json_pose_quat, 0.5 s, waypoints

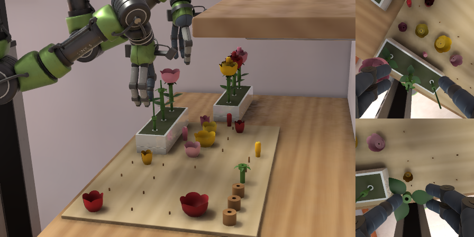R 399 -57 194, 0 -5 -100, -2 -100 5, 31, tips 0 -26 145, 12 23 147, -12 23 147. L 437 181 251, 0 0 -100, 48 -87 0, 66, tips 0 42 146, 12 -41 146, -12 -41 146. Base. Camera 798 -1203 546, -25 91 -32, 97 25 -4
{"right": {"position": [0.399, -0.057, 0.194], "rotation": [0.023, 1.000, -0.012, 0.000], "gripper": 0.031, "thumb": [0.000, -0.026, 0.145], "index": [0.012, 0.023, 0.147], "middle": [-0.012, 0.023, 0.147]}, "left": {"position": [0.437, 0.181, 0.251], "rotation": [0.000, -0.968, -0.250, 0.001], "gripper": 0.066, "thumb": [0.000, 0.042, 0.146], "index": [0.012, -0.041, 0.146], "middle": [-0.012, -0.041, 0.146]}, "base": [0.000, 0.000, 0.000]}

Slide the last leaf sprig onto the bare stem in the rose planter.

{"right": {"position": [0.371, 0.051, 0.212], "rotation": [0.019, 1.000, -0.008, 0.000], "gripper": 0.017, "thumb": [0.000, -0.023, 0.145], "index": [0.012, 0.022, 0.146], "middle": [-0.012, 0.020, 0.146]}, "left": {"thumb": [0.000, 0.043, 0.146]}}
